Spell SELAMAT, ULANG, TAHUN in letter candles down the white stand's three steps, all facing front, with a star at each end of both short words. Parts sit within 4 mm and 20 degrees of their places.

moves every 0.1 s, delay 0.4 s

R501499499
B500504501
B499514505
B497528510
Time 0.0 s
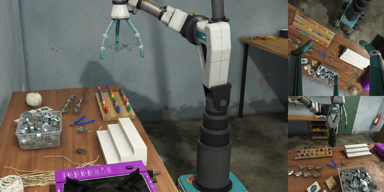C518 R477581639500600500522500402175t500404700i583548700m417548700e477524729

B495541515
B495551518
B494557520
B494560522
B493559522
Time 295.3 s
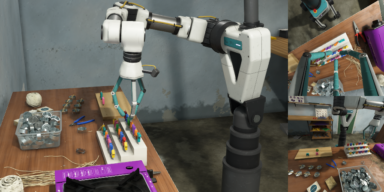C518 R488618557494599510432503426029t500478699i518511699m482510699e482541638

R486498518495485496500
R488498515497490498500
R492499511499494499500
R496499506
hold
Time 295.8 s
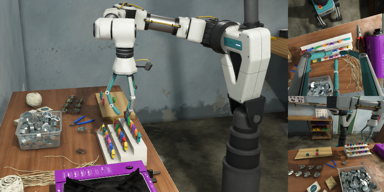C518 R483617563499600501452500412029t500478699i518511699m482510699e481544651

R500499500
hold
hold
hold
R502491500t500497500i504502500m496502500
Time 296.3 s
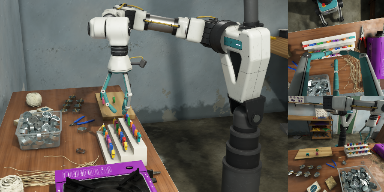C518 R480617566500600500456500410029t500478699i518511699m482510699e481545655

R502483500500500499500t500491500i509505500m491505500
R504472500501500497500t500486500i513507500m487507500
R507466500501500495500t500484500i514508500m486508500
R511463501502500493500t500486500i512507500m488507500
R516463502502500492500
R520465504502500491500
R524467505502500492500
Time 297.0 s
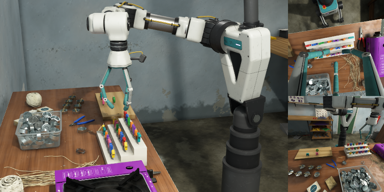C518 R481611566502600500456501410054t500466699i529517699m471516699e482543655

R529471506502500493500e503489503
R531475506e503489503
R529481505501500497500
R524485504
R518491503
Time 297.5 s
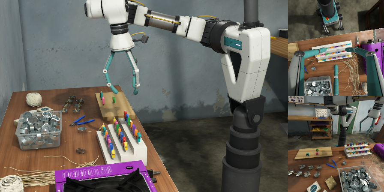C518 R490596568514599503457509410076t500455699i538522699m462522699e483538654

R512494502
hold
hold
hold
hold
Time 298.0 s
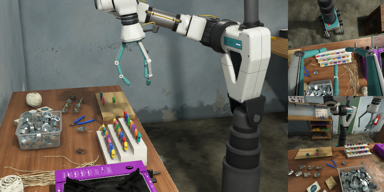C518 R499590570517599504457511410076t500455699i538522699m462522699e484535654

hold
hold
hold
hold
hold
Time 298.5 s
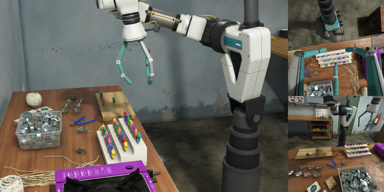C518 R500590570517598504457511410076t500455699i538522699m462522699e484535655

hold
hold
hold
hold
hold
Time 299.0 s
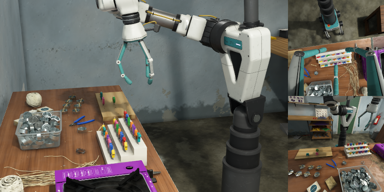C518 R500590570517598504457511410076t500455699i538522699m462522699e484535655

done
